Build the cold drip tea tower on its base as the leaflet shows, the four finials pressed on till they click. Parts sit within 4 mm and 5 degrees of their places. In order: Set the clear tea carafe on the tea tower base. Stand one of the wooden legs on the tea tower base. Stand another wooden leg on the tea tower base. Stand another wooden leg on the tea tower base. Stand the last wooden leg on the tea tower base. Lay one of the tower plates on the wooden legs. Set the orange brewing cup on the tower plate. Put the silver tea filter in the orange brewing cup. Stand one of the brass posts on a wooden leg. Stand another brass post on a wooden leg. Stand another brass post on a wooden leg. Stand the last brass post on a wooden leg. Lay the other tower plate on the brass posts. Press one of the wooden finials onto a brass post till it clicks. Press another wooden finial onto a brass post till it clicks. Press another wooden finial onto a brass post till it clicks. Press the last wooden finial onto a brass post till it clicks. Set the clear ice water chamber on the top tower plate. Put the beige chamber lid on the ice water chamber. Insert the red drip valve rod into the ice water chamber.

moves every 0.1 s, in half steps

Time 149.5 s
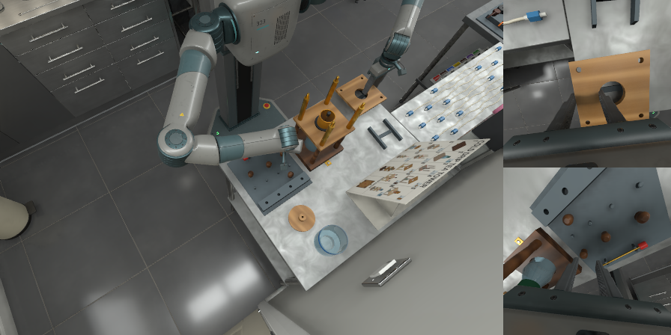C568 R533760377507594533402500519042e446679338 L642767461500600500416500445054e665679540

L474376478
L464370466
L455368458e512448444
L451370452
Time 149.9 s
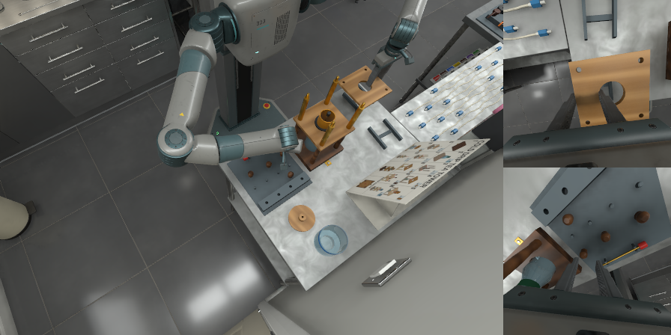C568 R533760377507594533402500519042e446679338 L638748456501600500416500445054e666673536

L450372451
L449372452
L449374452
L447372451e498428421
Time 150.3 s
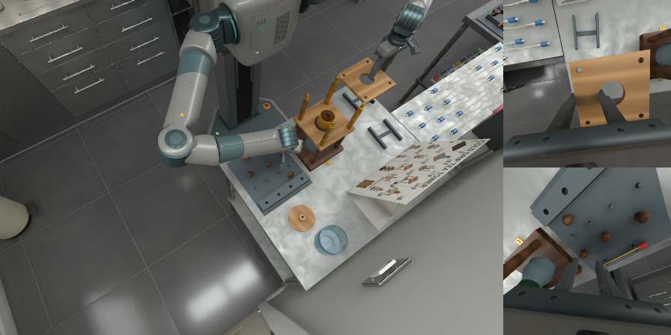C568 R533760377507594533402500519042e446679338 L630727448501600500416501445054e667664524

L447374451e492424418
L447372451500498500500e488420423
L447372451e483422422
L447372451e478420425
